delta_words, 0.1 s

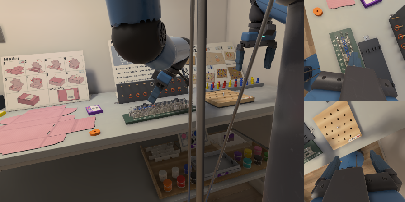R 374 87 649, 1 99 14, 100 0 -2, 94. L -14 187 651, -55 83 11, 20 0 98, 0. Base. Camera 250, -2 28 96, 100 8 0

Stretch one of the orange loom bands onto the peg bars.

R right 0 L left 1 away 2 tipnear 1 tipright 4 B500500500
